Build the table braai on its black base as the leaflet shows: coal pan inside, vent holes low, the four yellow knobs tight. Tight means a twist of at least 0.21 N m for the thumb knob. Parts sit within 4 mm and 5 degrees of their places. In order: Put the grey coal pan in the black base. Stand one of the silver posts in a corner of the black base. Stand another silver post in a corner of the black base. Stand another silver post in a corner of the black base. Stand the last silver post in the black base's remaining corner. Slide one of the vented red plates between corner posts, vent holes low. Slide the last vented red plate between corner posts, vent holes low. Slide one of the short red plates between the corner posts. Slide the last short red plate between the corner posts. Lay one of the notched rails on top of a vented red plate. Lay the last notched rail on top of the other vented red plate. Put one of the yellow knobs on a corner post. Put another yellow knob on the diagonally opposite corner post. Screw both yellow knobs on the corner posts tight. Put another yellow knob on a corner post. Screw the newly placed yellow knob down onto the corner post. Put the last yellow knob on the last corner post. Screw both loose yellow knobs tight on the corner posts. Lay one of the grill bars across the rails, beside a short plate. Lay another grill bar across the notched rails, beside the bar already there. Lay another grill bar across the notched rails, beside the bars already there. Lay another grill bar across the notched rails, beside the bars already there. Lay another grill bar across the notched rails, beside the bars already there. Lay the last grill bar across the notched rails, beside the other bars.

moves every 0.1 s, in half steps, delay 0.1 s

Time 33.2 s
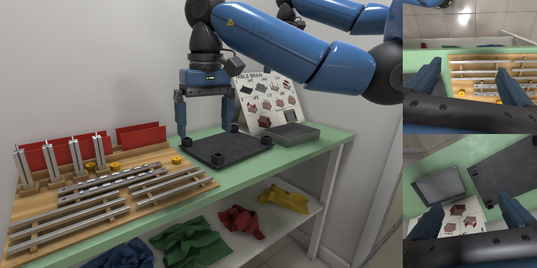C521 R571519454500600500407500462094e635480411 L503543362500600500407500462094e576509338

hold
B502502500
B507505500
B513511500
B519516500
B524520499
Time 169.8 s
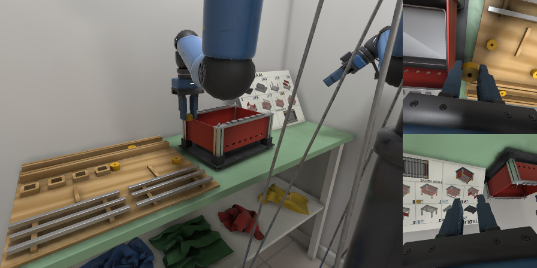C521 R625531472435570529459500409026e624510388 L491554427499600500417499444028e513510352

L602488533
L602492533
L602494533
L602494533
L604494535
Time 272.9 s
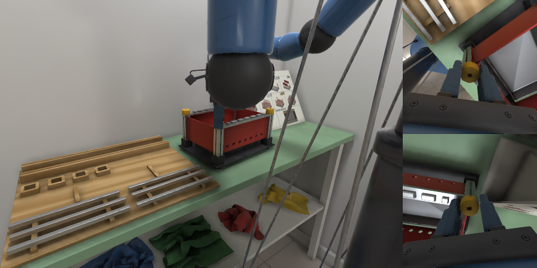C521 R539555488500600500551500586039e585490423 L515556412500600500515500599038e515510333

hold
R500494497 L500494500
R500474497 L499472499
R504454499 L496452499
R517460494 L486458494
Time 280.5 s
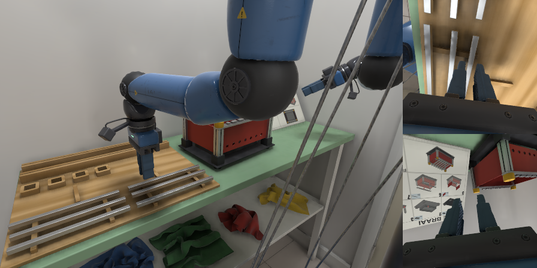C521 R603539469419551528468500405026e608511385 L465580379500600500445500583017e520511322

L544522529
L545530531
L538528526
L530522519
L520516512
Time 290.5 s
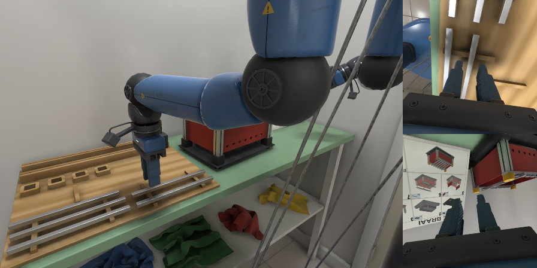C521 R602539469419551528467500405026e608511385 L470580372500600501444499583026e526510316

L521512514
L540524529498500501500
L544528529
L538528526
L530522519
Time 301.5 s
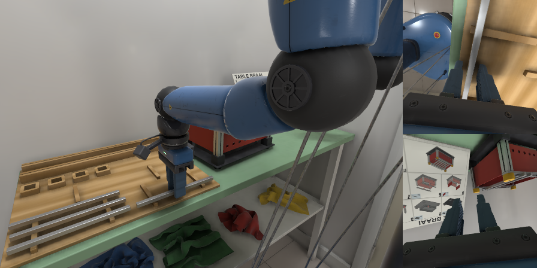C521 R603539469419551528467500405026e608511385 L486587370500600500445500584026e531509307

L504502503
hold
L501498497500500500474
L500498500
hold
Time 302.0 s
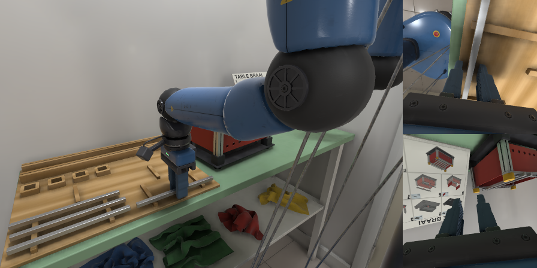C521 R603539469419551528467500405026e608511385 L487588371500600500445500583026e531509307

hold
hold
hold
L500496500
L500472500
L502444504500498500500
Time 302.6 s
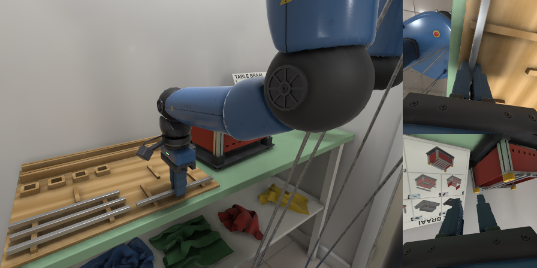C521 R603539469419551528467500405026e608511385 L487587371500600500445500583009e531509307

L507426514500492500500
L514418524500486500500
L520412535500478500500
L524410546499474498500
L525410554499470498500
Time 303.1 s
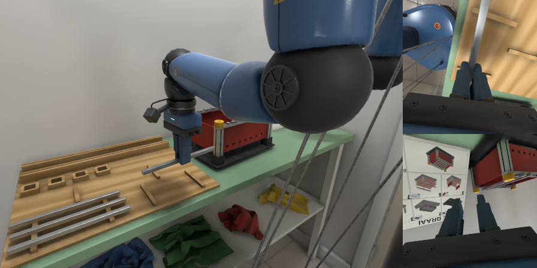C521 R603539469419551528467500405026e608511385 L490565377499600500434499575009e529509306

L529416557499466498500
L533438560500466500500
L532460562500464500500
L533478564499464498500
L533490564501464497500
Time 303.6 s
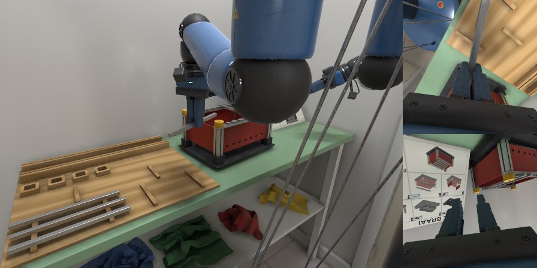C521 R603539469419551528467500405026e608511385 L499548393499600500414500550009e522511318

L534496561502464499500
L534496561500464500500
L533496560500466500500
L530498559502466499500
L531498561502464499500
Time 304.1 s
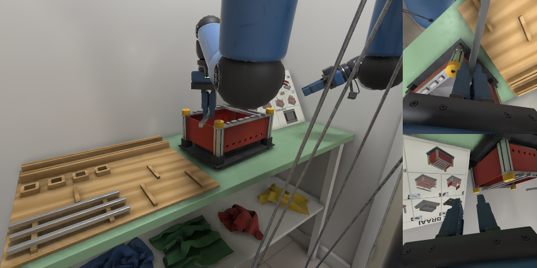C521 R603539469419551528467500405026e608511385 L508548410500600499402500518009e519510333

L534498561502464499500
L534502563500464500500
L533504564500464500500
L533504564502464499500
L534506561502462499500
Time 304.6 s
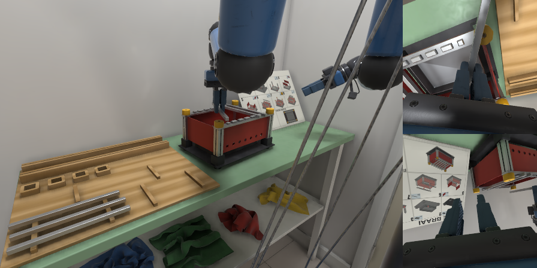C521 R603539469419551528467500405026e608511385 L517549428500600499401500483009e520506348

L534508561500462500500
L534510561500464500500
L533510564502464499500
L532508562502464499500
L527506549502470499500
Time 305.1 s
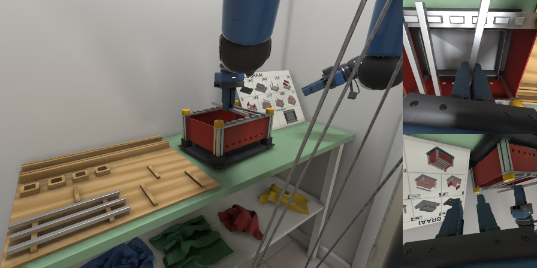C521 R603539469419551528467500405026e608511385 L526552446500600499414500449009e522500365

L520504535502478499500
L510502520
L503498505500498500500
hold
hold
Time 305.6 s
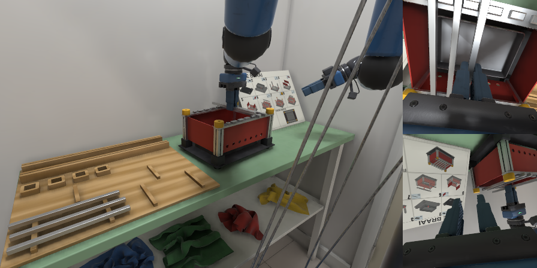C521 R603539469419551528467500405026e608511385 L530553452500600500421500438009e524495373

hold
hold
L498506501
L498516501
L500520500
L500518500
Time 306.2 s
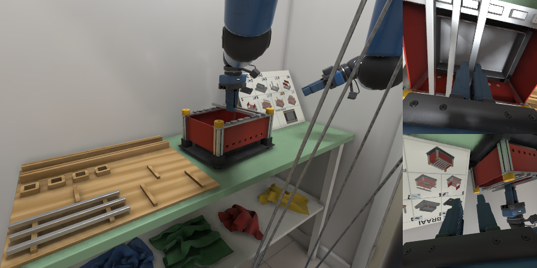C521 R603539469419551528467500405026e608511385 L530555452500600499421500438009e524494373

L501512497
hold
hold
L500504500501500502513
hold
hold
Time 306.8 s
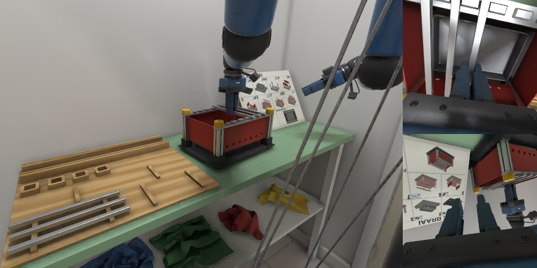C521 R603539469419551528467500405026e608511385 L530557452500600500422500438009e524494373

hold
hold
hold
L499484498
L499460498
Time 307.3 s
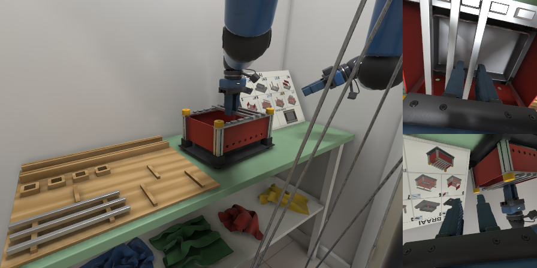C521 R603539469419551528467500405026e608511385 L530557452500600500421500438022e524494373

L494452492500496500495
L485464483500492500500
L468482469500486500500
L451498453500478500500
L438510440499472498500
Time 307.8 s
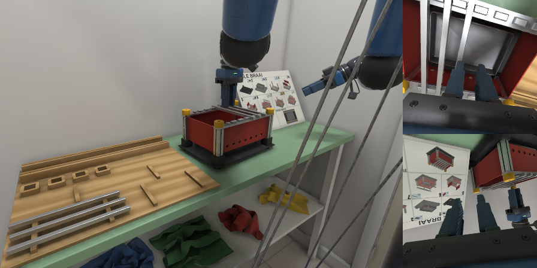C521 R603539469419551528467500405026e608511385 L525549447500600501427500432018e523497369

L432512432497468499500
L428512429498468501500
L428514429501468502500
L429516426500466500500
L429518426498466501500
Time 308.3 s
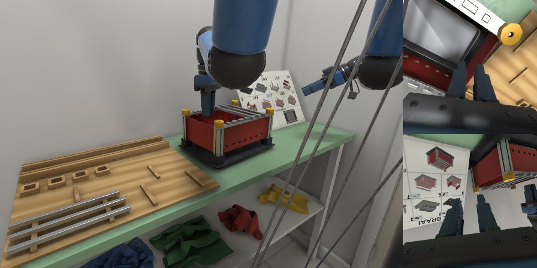C521 R602539469419551528468500405026e608511385 L505552428500600501451501413017e517505352

L428522429498466501500
L429524431498468501500
L429528431498468501500
L430530433501468502500
L432530432501468502500
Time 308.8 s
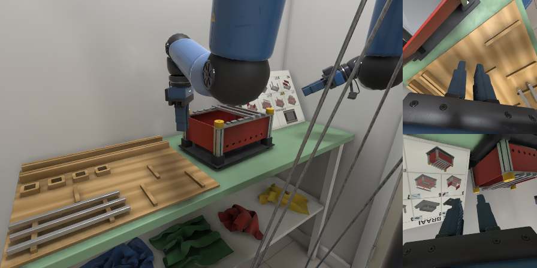C521 R603539469419551528468500405026e608511385 L485559408500600500481500402017e515509336

L431530430498468501500
L431532430498468501500
L432532432501468502500
L432532432501468502500
L430530433498468501500
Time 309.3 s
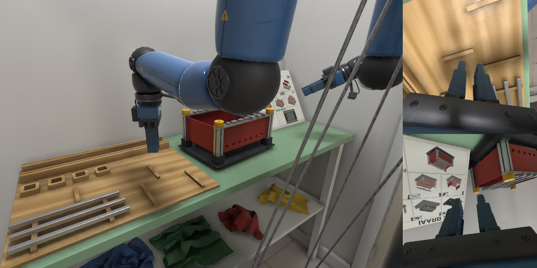C521 R603539469419551528467500405026e608511385 L466568389500600501513500401017e516510327

L429530431498468501500
L429530431498468501500
L430530433499468503500
L431530434499468503500
L438526440498472501500
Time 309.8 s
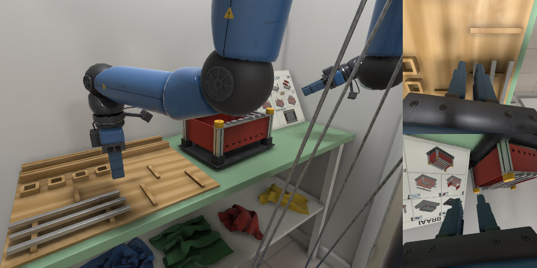C521 R603539469419551528467500405026e608511385 L449575372500600500540500408017e514510326

L450520454498478501500
L468512472501486502500
L486506487
hold
L501498502498500501500
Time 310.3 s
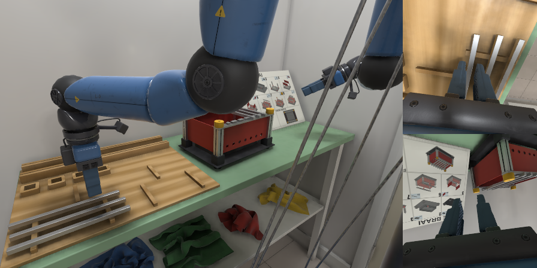C521 R602539469419551528467500405026e608511385 L437580361500600500555500417017e509510327

L501498502
hold
hold
hold
L497500499
hold
